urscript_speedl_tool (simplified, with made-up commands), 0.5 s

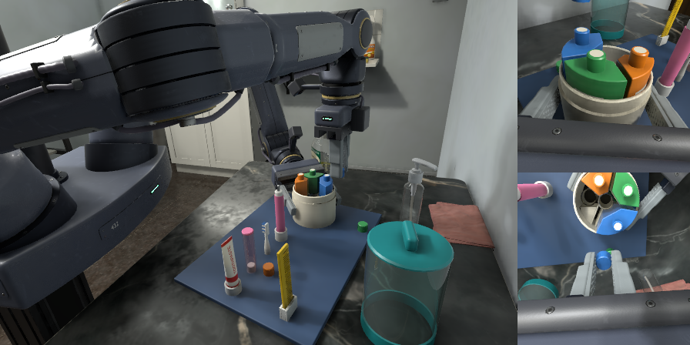R 131 231 515, 1 100 0, 57 0 82, 17. L 91 323 551, 26 26 -93, -96 0 -26, 89. Base. Camera 365, -3 41 91, 100 8 0

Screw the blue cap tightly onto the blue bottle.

right: speedl(in_tool([0.055, 0.039, -0.008, 0.00, 0.00, -1.11]), a=5)
right: rq_move(235)
left: speedl(in_tool([0.000, 0.000, 0.000, 0.00, 0.00, 0.00]), a=5)
left: rq_move(67)
set_base([0.000, 0.000, 0.000])
